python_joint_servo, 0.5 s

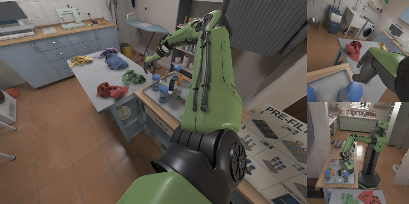R joints -42 122 64 53 99, 524 -507 174, 1 6 -100, 83 55 4, 15, tips 15 26 125, 15 68 125, 6 43 74, -10 40 66. Torso joints 632. Base. Head -49 48. Camera 102 -59 565, 44 -50 -75, -75 -66 0
arm.servo_j([-0.736, 2.124, 1.113, 0.917, 1.720])
arm.gripper.move(0.015)
arm.move_thumb(0.015, 0.026, 0.125)
arm.move_index(0.015, 0.068, 0.125)
arm.move_middle(0.006, 0.043, 0.074)
arm.move_ring(-0.010, 0.040, 0.066)
torso.move(0.632)
base.move(0.000, 0.000, 0.000)
head.move(-0.850, 0.845)

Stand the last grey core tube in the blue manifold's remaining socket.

arm.servo_j([-0.777, 2.110, 1.024, 0.895, 1.726])
arm.move_middle(0.006, 0.043, 0.073)
arm.move_ring(-0.010, 0.040, 0.065)
base.move(0.000, 0.000, -0.001)
head.move(-0.849, 0.845)
